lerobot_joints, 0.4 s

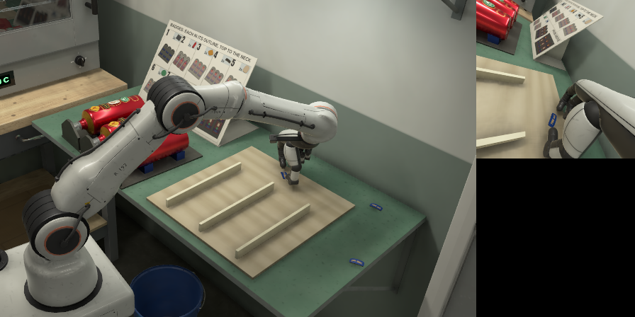R joints 8 43 70 22 72 -111, 760 35 14, 0 1 -100, 45 89 1, 27, tips 23 33 154, 23 100 157, 9 61 106, -14 57 94, -30 55 84. Torso joints 467. Base. Camera -223 -925 949, 53 64 -55, 80 -60 7
{"j1.pos": 8.3, "j2.pos": 43.2, "j3.pos": 69.7, "j4.pos": 21.7, "j5.pos": 71.8, "j6.pos": -110.5, "grip.pos": 20, "thumb_x.pos": 23.0, "thumb_y.pos": 32.9, "thumb_z.pos": 154.5, "index_x.pos": 23.3, "index_y.pos": 100.4, "index_z.pos": 156.7, "middle_x.pos": 9.3, "middle_y.pos": 61.4, "middle_z.pos": 105.6, "ring_x.pos": -13.9, "ring_y.pos": 57.2, "ring_z.pos": 93.5, "little_x.pos": -30.4, "little_y.pos": 55.5, "little_z.pos": 84.4, "t1.pos": 466.6, "forward.pos": 0.0, "left.pos": 0.0, "turn_left.pos": 0.0}

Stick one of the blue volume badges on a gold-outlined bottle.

{"j1.pos": 8.5, "j2.pos": 43.6, "j3.pos": 71.0, "j4.pos": 23.5, "j5.pos": 70.0, "j6.pos": -111.8, "grip.pos": 20, "thumb_x.pos": 22.9, "thumb_y.pos": 32.7, "thumb_z.pos": 154.5, "index_x.pos": 23.2, "index_y.pos": 100.4, "index_z.pos": 156.8, "middle_x.pos": 9.2, "middle_y.pos": 61.5, "middle_z.pos": 105.3, "ring_x.pos": -14.0, "ring_y.pos": 57.9, "ring_z.pos": 92.8, "little_x.pos": -30.5, "little_y.pos": 56.0, "little_z.pos": 83.7, "t1.pos": 466.5, "forward.pos": -0.1, "left.pos": 0.1, "turn_left.pos": 0.0}
